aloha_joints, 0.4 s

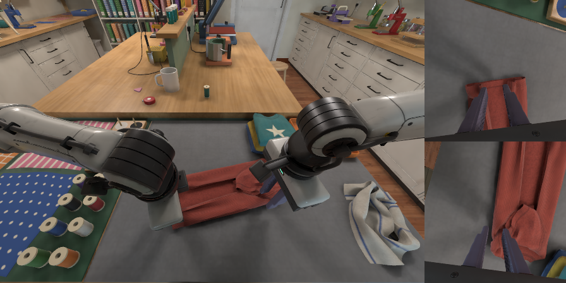R joints 114 43 -112 134 -87 73 -15, 333 -146 869, 10 2 -100, 97 23 10, 28. L joints 89 29 -90 136 77 -98 35, 325 99 865, 25 7 -97, 92 31 26, 32. Torso joints 291. Base. Head 0 46. Camera 151 0 1261, 70 0 -72, 0 -100 0
[1.559, 0.506, -1.562, 2.377, 1.346, -1.718, 0.604, 0.25, 1.984, 0.751, -1.956, 2.346, -1.517, 1.274, -0.256, 0.22, 0.291, 0.000, 0.000, 0.000, -0.001, 0.798]

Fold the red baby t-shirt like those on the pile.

[1.562, 0.541, -1.483, 2.355, 1.491, -1.718, 0.664, 0.27, 1.995, 0.710, -1.914, 2.241, -1.343, 1.340, -0.276, 0.25, 0.291, 0.000, 0.000, 0.000, -0.001, 0.800]
